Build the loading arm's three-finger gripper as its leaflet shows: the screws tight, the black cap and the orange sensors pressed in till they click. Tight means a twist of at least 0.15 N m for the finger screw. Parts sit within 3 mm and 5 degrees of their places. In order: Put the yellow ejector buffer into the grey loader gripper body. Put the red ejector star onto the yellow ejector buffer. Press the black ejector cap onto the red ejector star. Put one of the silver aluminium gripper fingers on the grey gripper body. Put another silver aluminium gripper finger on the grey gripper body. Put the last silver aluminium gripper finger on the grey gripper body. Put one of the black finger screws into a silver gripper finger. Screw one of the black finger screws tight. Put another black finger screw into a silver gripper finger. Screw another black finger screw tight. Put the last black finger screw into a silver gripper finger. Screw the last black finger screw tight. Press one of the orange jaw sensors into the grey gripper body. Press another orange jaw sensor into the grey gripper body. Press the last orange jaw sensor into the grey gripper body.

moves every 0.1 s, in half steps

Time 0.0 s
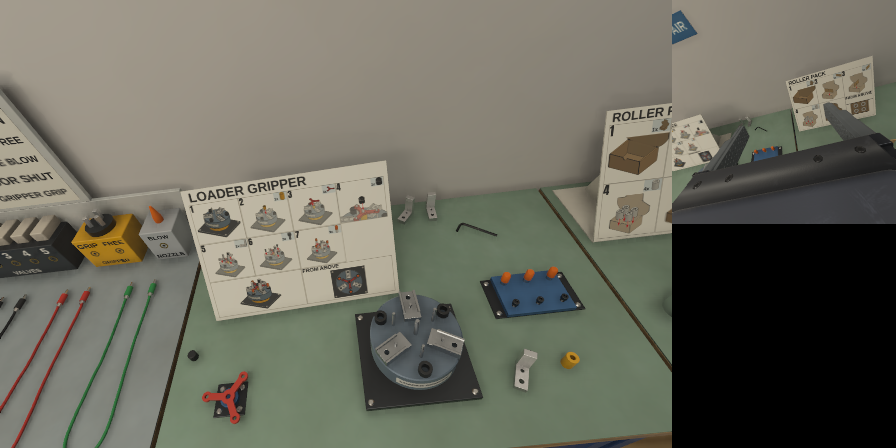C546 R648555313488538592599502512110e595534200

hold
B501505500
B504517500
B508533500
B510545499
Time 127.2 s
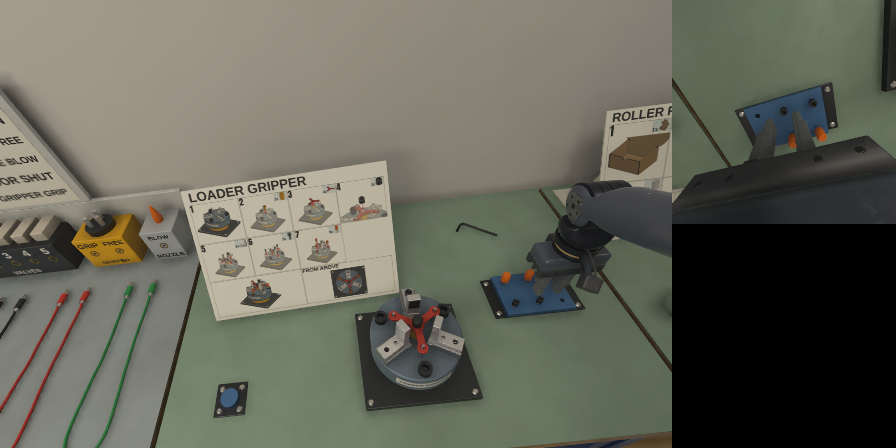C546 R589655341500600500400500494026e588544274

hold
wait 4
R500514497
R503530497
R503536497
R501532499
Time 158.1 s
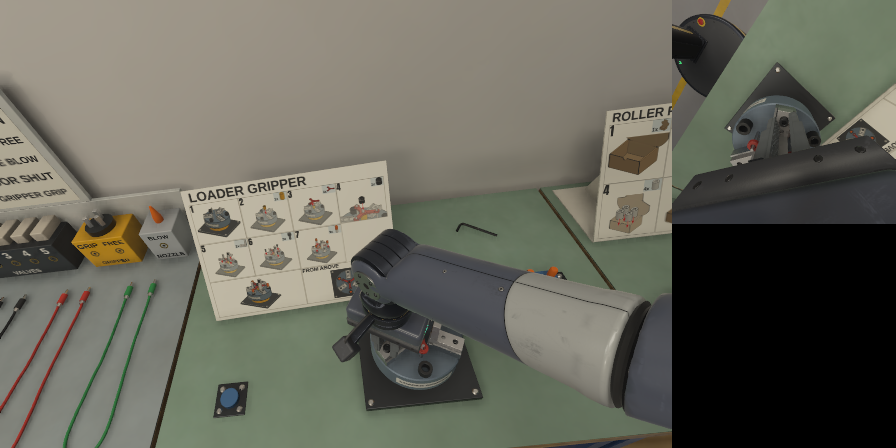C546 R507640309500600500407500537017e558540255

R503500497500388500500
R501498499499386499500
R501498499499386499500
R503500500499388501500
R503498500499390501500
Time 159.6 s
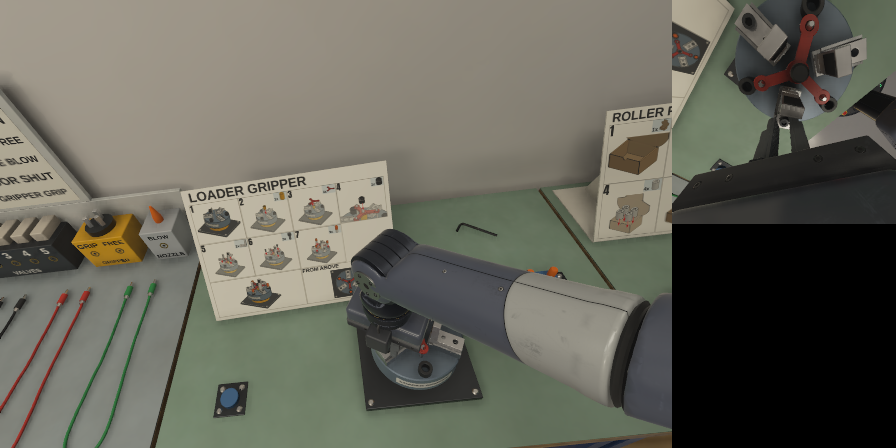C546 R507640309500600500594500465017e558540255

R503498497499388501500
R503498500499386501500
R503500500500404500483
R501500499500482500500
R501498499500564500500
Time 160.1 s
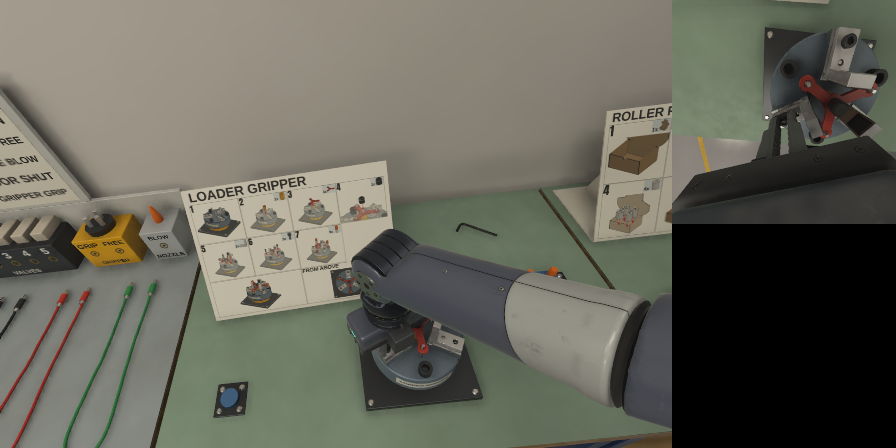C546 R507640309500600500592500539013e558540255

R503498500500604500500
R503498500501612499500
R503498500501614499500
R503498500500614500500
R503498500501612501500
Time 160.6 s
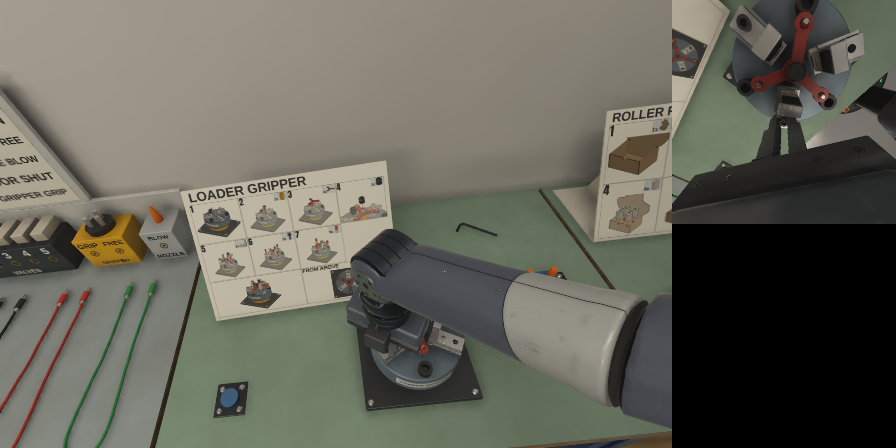C546 R507640309500600500582500442012e557540256

R503498500503612500500
R503498500501612499500
R503498500500614500500
R504498499500612500500
R504498499500612500500
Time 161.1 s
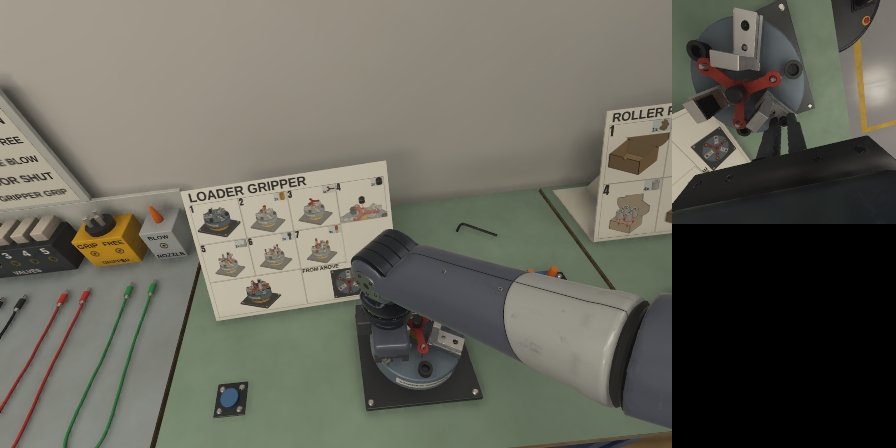C546 R507641309500600500490500400012e558540255

R504498499500612500500
R504498499500612500500
R503498497500612500500
R501498499501612499500
R501498499501614499500
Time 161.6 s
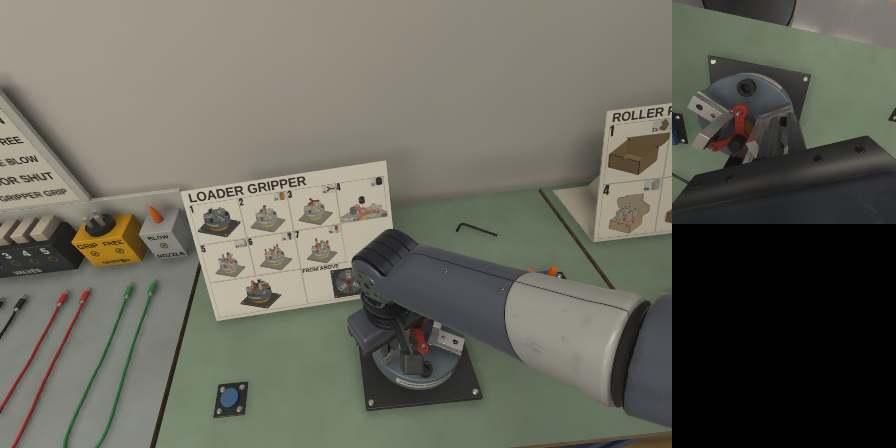C546 R507640309500600500409500459011e558540255

R503498500500614500500
R503498500501616501500
R503498500501614501500
R503498497500612500500
R501498499500612500500
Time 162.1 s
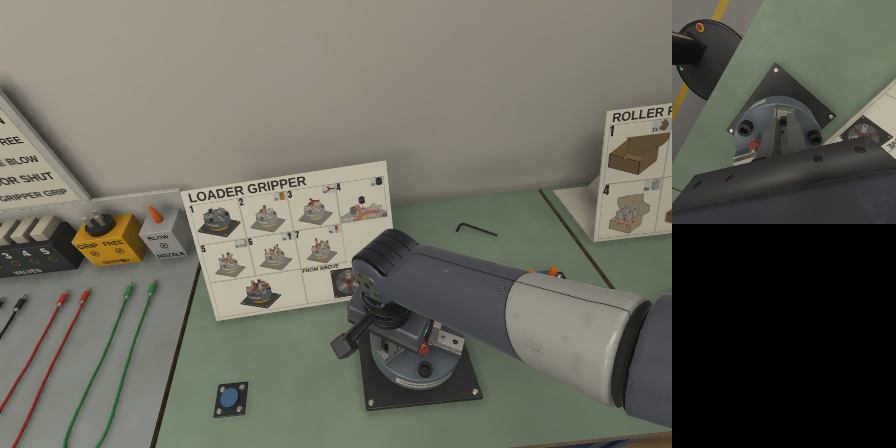C546 R507640309500600500414500551012e558540255

R503500500500612500500
R503500500500606500500
R501500499500566500500
R501498499501526499500
hold
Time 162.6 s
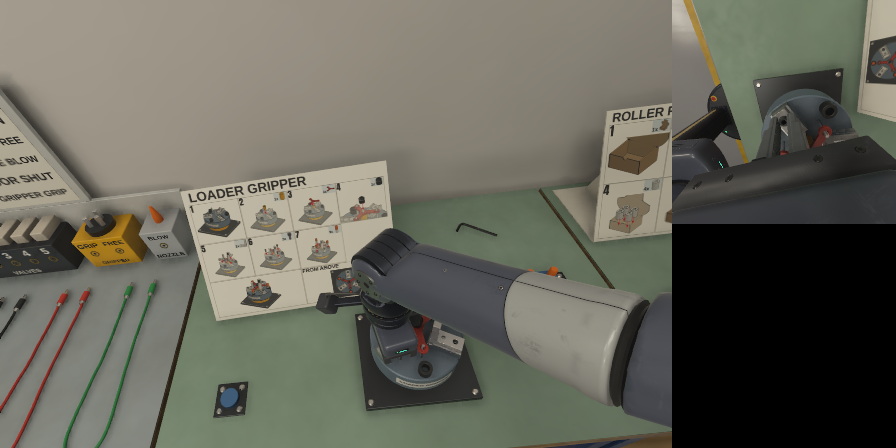C546 R507640309500600500478500598012e557540255

hold
R501498499501546501500
R501498499501584501500
R501498499500564500500
hold
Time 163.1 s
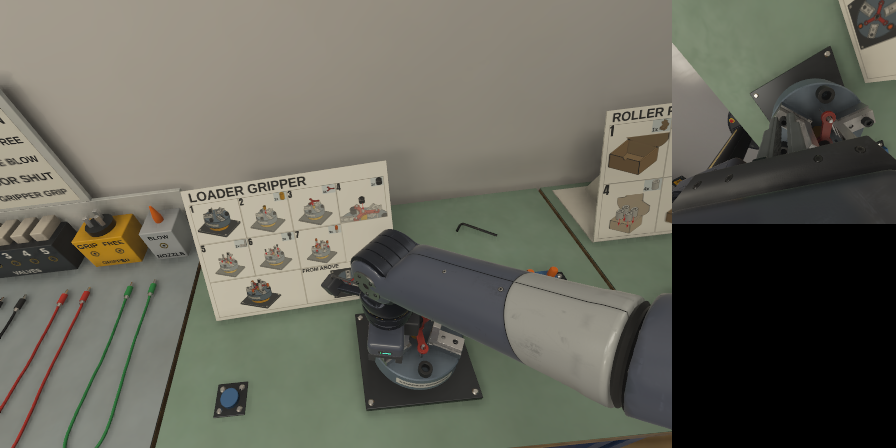C546 R507640309500600500518500598011e557540255

hold
hold
R504498499500500500510
R504498499500500500506
hold
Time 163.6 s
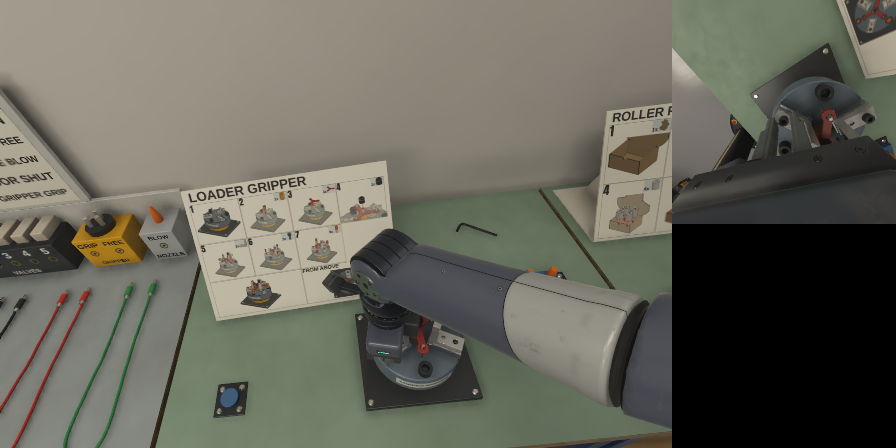C546 R507640309500600500520500598018e557540255

R501500499
hold
hold
hold
R503498500499458501500
R503498500499416501500
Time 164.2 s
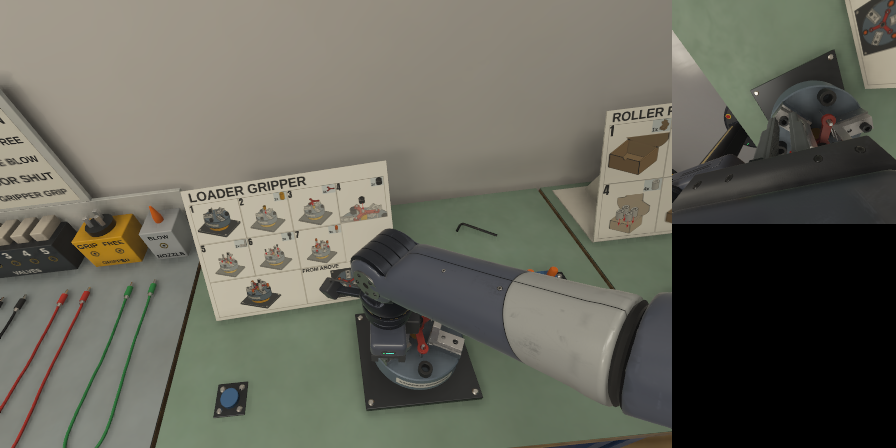C546 R507640309500600500508500600017e557540256

R501498499500398500500
R501498499500404500500
R501498499500440500500
R503498500500478500500
hold
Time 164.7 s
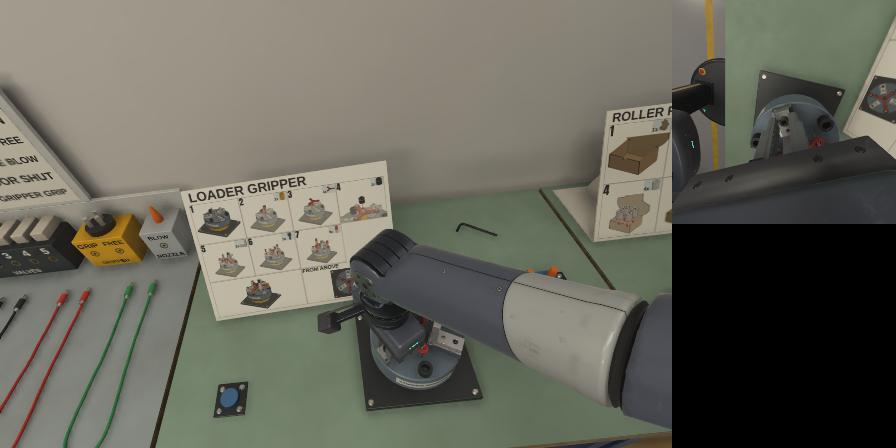C546 R507640309501600500446500584017e557540255

R503500500500500503483
hold
R503498497500502500500
hold
R501498499500508500500
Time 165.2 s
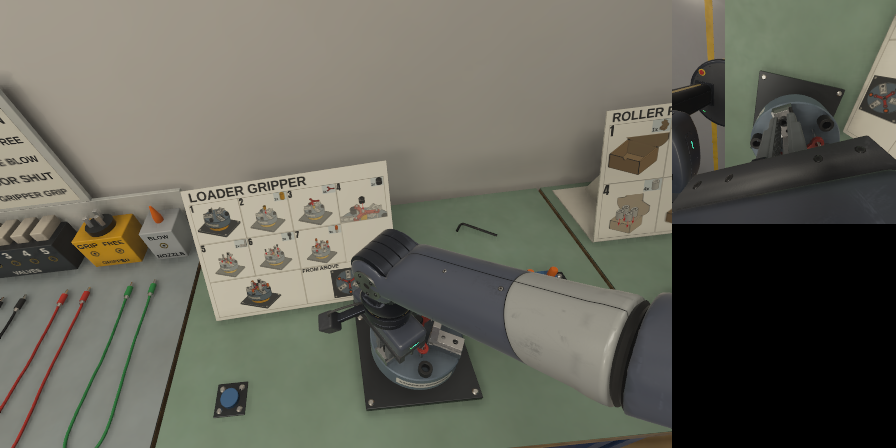C546 R507640309500600500447500585012e558540255

R501498499500542500500
R501498499500574500500
R501498499500558500500
hold
R504498499500504500500
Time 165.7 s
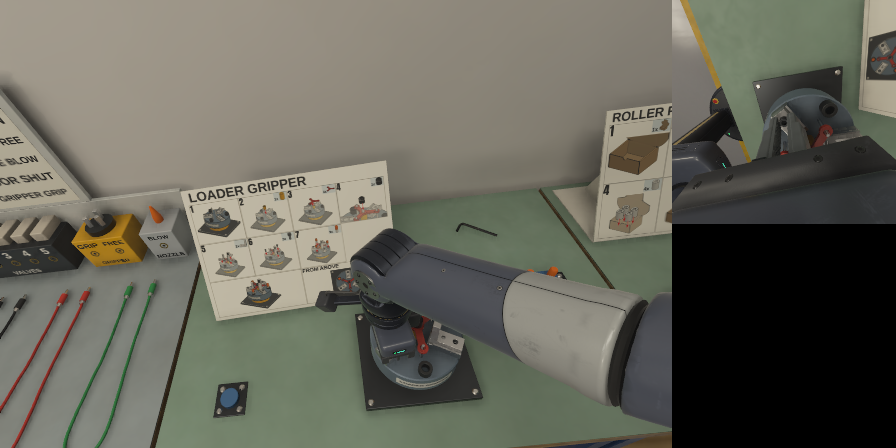C546 R507640309500600500482500598012e557540256

hold
hold
R504498499500542500500
R504498499500578500500
R501498499500558500500
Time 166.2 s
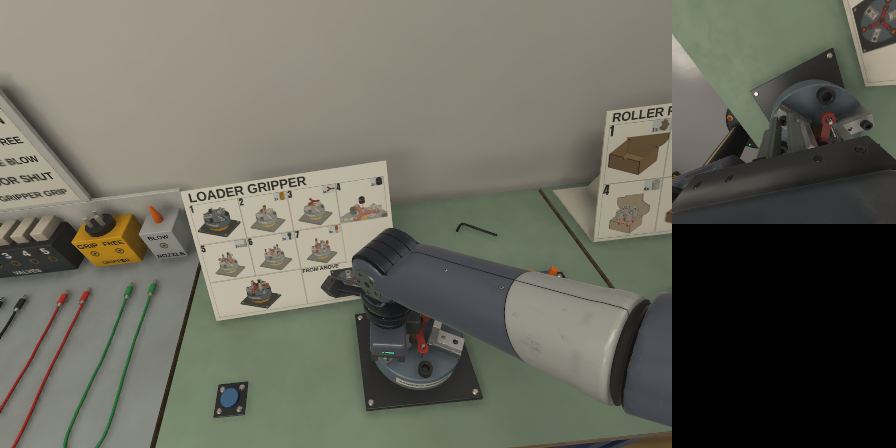C546 R507640309500600499517501599011e558540256

hold
hold
hold
R501498499501542501500
R501498499503578500500
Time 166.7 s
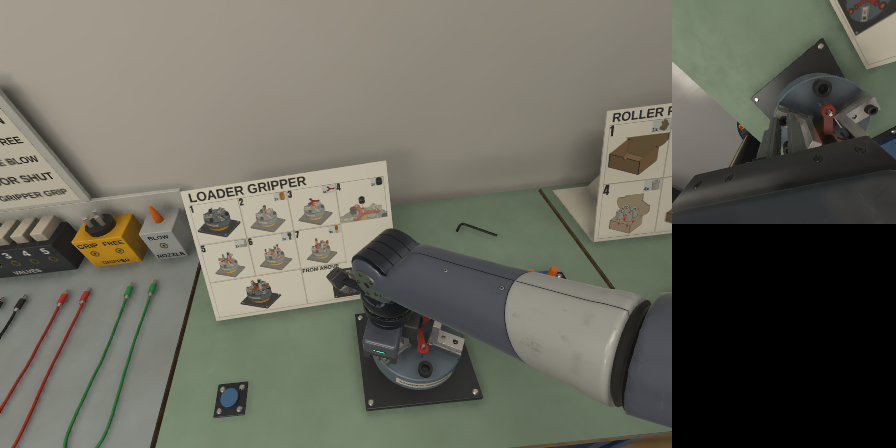C546 R507640309500600500539500592012e558540255

R501498499500560500500
R501498499500522500500
R503498500500506500500
hold
hold
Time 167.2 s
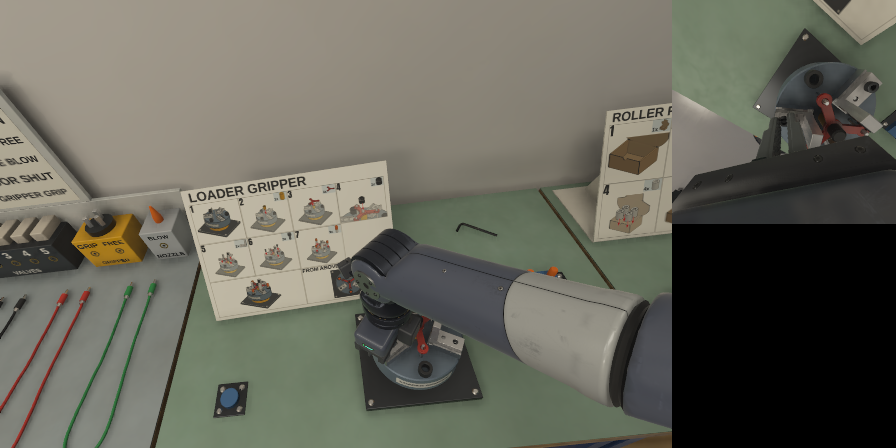C546 R507640309500600500555500583012e558540255

R501498499500500500510
R501498499500500500505
hold
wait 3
R501480499501496501500
R500460497503486503509
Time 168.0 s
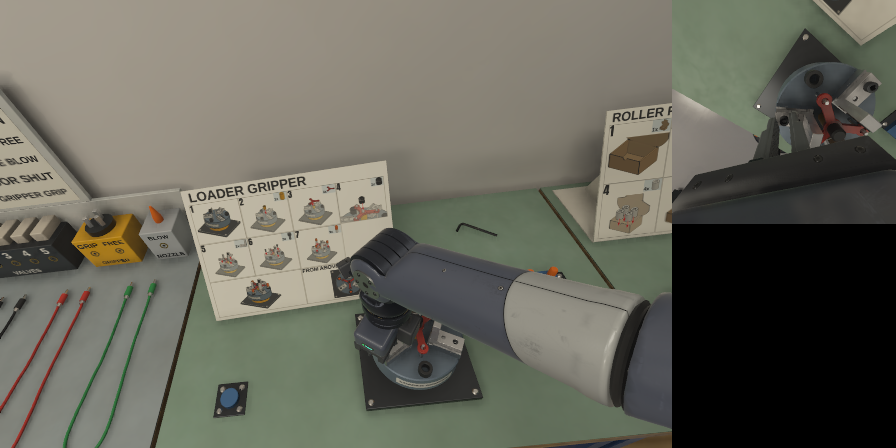C546 R507639309500600500554500584017e558540255

R501440499510464508500
R507428502515442511500
R537432515517434507500
R569450532515436502500
R591472542514438498500
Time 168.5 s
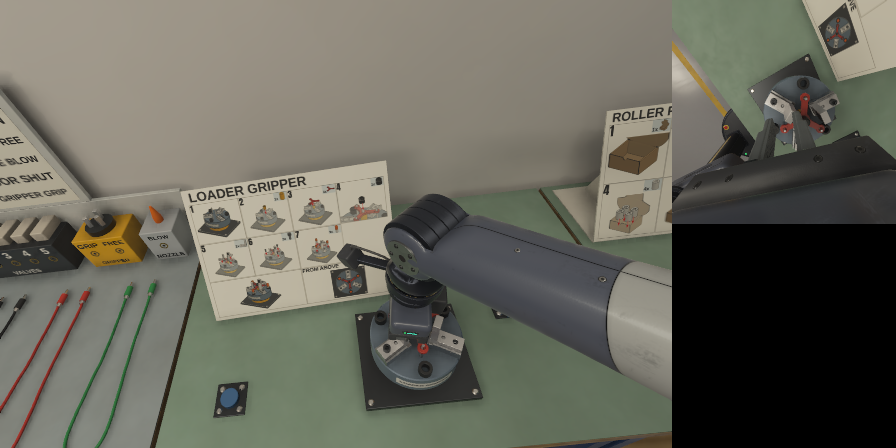C546 R514623312491599510509490599026e569534246

R597488545512438492500
R598502543509438489500
R598512543506440489500
R598520543505440488500
R595528543504440486500
